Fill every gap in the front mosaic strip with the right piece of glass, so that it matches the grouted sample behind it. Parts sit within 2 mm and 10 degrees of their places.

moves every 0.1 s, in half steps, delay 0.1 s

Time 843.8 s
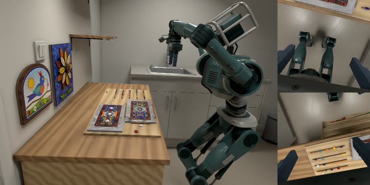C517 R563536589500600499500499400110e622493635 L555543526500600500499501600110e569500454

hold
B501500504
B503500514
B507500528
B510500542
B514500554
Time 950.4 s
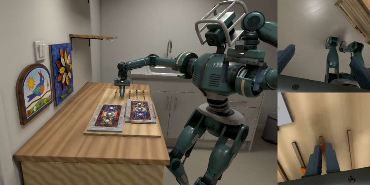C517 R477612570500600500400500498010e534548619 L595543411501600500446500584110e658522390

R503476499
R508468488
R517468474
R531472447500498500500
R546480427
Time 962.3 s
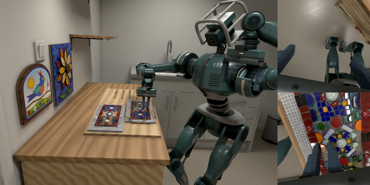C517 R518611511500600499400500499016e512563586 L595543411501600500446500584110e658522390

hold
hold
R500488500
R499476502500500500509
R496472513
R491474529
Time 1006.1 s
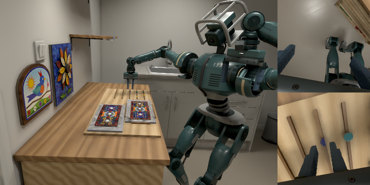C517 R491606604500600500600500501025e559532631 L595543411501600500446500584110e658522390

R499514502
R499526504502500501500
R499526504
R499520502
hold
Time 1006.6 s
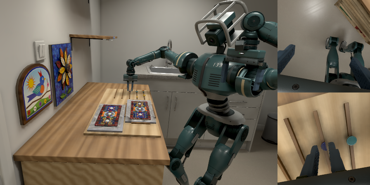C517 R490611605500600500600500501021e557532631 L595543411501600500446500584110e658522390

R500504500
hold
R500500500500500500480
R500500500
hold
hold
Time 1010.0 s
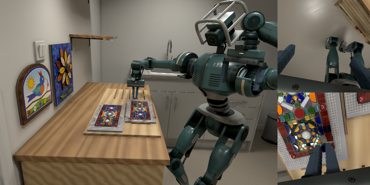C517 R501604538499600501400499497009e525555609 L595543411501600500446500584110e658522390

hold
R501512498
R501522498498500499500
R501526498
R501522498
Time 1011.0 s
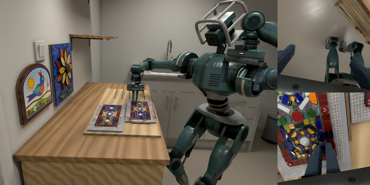C517 R501610537500600500400500496010e525556609 L595543411501600500446500584110e658522390

R500502500501500498500
hold
hold
R500500500500500500510
R500498500500500500506
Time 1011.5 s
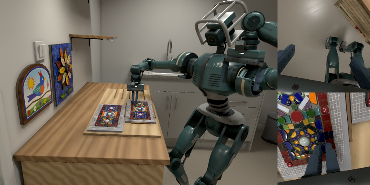C517 R501611537501600500400501496010e525556609 L595543411501600500446500584110e658522390

hold
hold
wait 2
R500490500
R501478498500500500540
R504476489500498500540
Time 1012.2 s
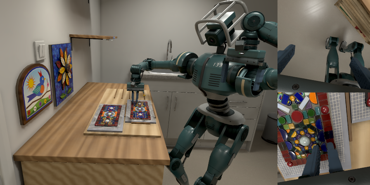C517 R501610537501600500400501496016e525556609 L595543411501600500446500584110e658522390

R509478471500494500540
R516470444500490500540
R521458421500486500540
R525452409500486500540e448510414
R525452407500484500540e449494408
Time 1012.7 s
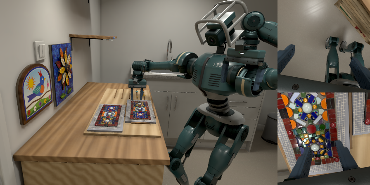C517 R505602527501600500401501489052e518559600 L595543411501600500446501584110e658522390

R527452410499484502540e455470410
R526452412500484500540e461450416
R522460425500488500500e472450428
R517470440500490500500e482460444
R510480463e491470463
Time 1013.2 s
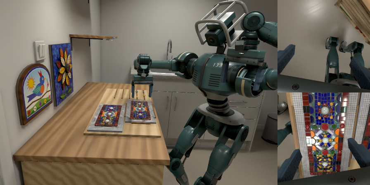C517 R511589503500600500403500476097e507551577 L595543411501600500446501584110e658522390

R504488480500496500500e495480482
R502496492
hold
hold
hold
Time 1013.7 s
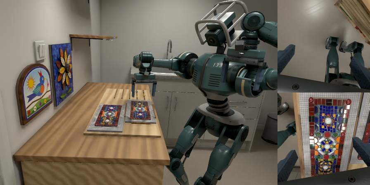C517 R513587498500600500404500472110e506546571 L595543411501600500446500584110e658522390

hold
hold
hold
hold
hold
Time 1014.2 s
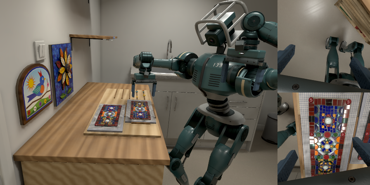C517 R513587498500600500404500472110e506546571 L595543411501600500446500584110e658522390

hold
hold
hold
hold
hold
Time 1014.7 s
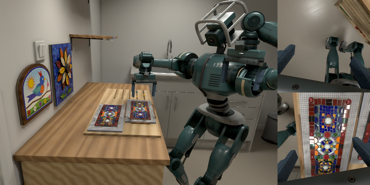C517 R513587498500600500404500472110e506546571 L595543411501600500446500584110e658522390

done
